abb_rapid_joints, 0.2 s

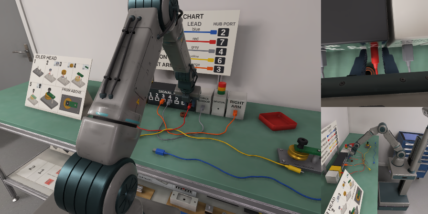R joints 4 38 0 98 2 14 -3, 705 -46 52, 51 -3 -86, -6 -100 0, 29. Torso joints 481. Base. Camera -127 -187 468, 84 30 -46, 32 -95 -2
MoveAbsJ [3.8,37.6,-0.5,98.2,2.3,13.7,-2.8], vmax, fine, tool0;
g_MoveTo 28.6;
Set_torso [481.4];
Set_base [0.0,0.0,0.0];

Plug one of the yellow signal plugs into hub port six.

MoveAbsJ [4.0,35.7,-0.2,99.6,2.1,14.8,-3.1], vmax, fine, tool0;
Set_base [-0.1,0.0,0.0];
